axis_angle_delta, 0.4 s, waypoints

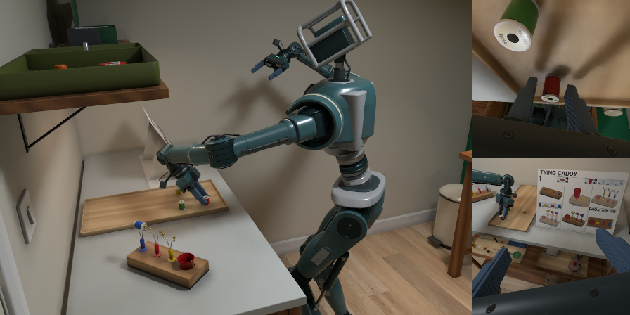R 447 -269 1235, 43 80 -42, 90 -41 16, 110. L 416 325 881, -53 -22 -82, 38 -92 0, 36. Base. Camera -316 1412 1536, 45 -82 -36, -88 -46 -4

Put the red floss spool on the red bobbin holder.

right position: 0.0 0.0 0.0
left position: -0.4 -0.2 -0.7; rotation: -0.24 -0.97 0.08 0.1
base: 0.0 0.0 0.0
